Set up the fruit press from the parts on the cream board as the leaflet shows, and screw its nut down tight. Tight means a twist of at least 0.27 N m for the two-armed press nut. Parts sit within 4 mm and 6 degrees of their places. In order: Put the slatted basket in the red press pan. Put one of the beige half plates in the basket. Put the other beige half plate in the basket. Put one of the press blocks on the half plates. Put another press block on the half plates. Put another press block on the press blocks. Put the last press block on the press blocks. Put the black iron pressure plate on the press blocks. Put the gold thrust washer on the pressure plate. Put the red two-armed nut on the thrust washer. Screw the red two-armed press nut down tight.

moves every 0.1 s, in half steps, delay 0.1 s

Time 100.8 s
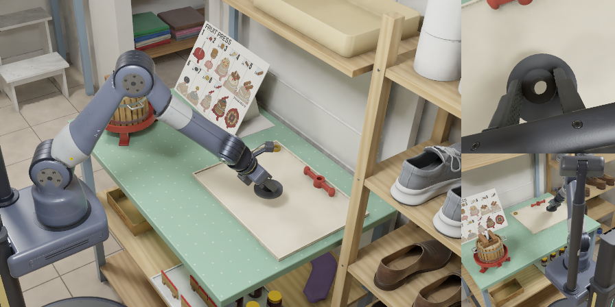C536 R531786614552579533554500416040e442681589

R422446566500486500500
R422452568502484500500
R424456568502484500500
R422456568500484500500
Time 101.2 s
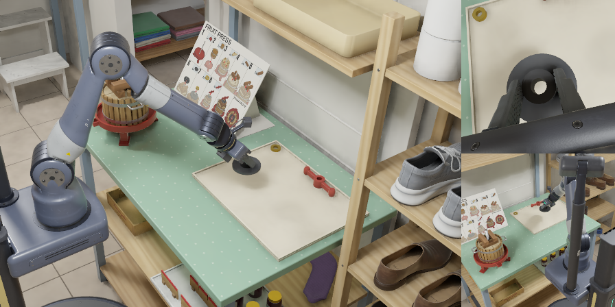C536 R514775628548579538562500422040e428671593

R422456568500486500500
R422456568502486500500
R422456568502484500500
R422456570500484498500
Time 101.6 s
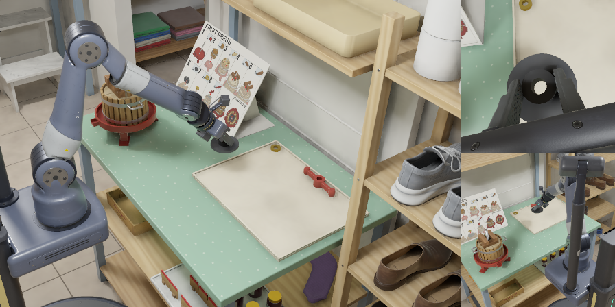C536 R497766643543579543570500429040e413665596

R422456570500486498500
R422456568502486500500
R422456568502486500500
R422458568502486500500
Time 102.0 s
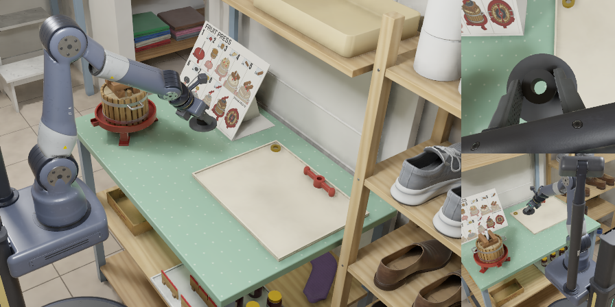C536 R480757658539579548578500437040e400661595

R420456570502484500500
R422456568500486500500
R422458568500486500500
R422460568502486500500
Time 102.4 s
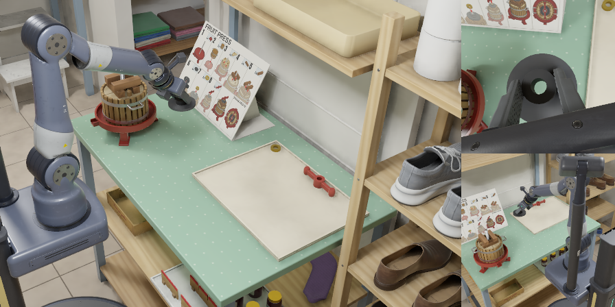C536 R463749673534579551584499445040e391660593

R422460570502486502500
R420460570502486502500
R420462570502486500500
R420466570502486500500
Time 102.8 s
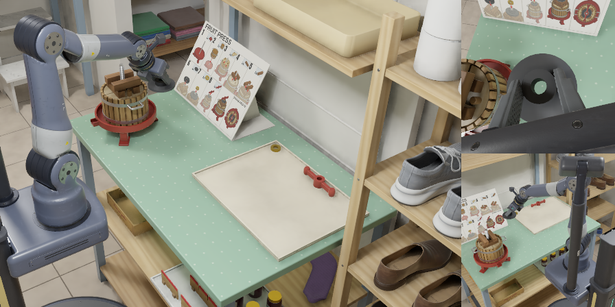C536 R446741688528579554589500454040e387659592

R418470572502486500500
R418476572502486500500
R418484570502486500500
R418492570500488502500
